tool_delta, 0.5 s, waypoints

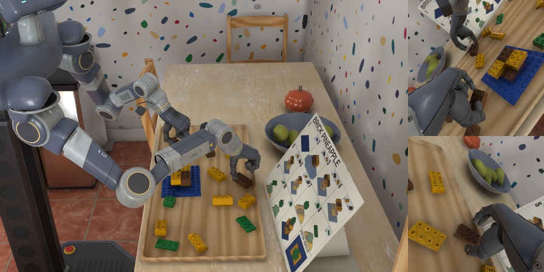R 110 944 1259, 0 100 0, 77 0 63, 51, tips 15 13 125, 24 79 125, 6 80 125, -10 40 66, -22 39 60. L -106 916 1381, 0 100 1, -93 -1 36, 16, tips 17 -25 107, 18 -67 108, 6 -45 63, -10 -41 57, -22 -41 51. Base. Camera 1734, -1 54 84, 100 2 0

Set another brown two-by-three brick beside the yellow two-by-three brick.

R500500501500500500501t500500500i500501500r500500500l501500500 L588467503501500544485t500495499i501506498m500499499r501501500l500499499 B500499500
